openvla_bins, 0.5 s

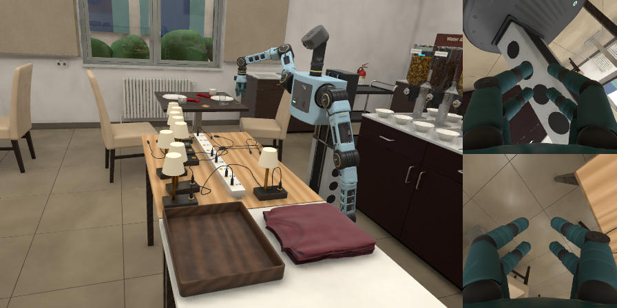R 66 -419 2321, -5 93 35, -29 33 -90, 26, tips 18 -21 131, 19 21 131, -19 21 131, -19 -21 131. L 516 378 1796, -16 31 94, -75 -66 9, 17, tips 19 17 131, 19 -17 131, -19 -16 131, -19 17 131. Base. Camera 1465, 7 -93 -36

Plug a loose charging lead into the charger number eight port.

131 187 52 106 185 108 60 128 128 128 128 128 128 128 128 128 128 128 128 128 128 128 128 128 128 40 128 128 128 128 128 128 128 128 128 128 128 128 128 128 128
